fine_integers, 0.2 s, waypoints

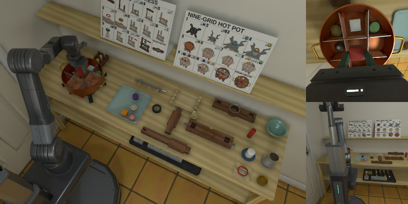R 562 178 192, 0 0 -100, 0 -100 0, 45. Base. Camera -96 -641 1336, 48 24 -85, 44 -90 0
56186,17760,19223,31411,-60,18,4527,0,0,0

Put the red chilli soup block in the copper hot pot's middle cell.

56149,17757,16757,31406,-60,2,4101,-4,9,2
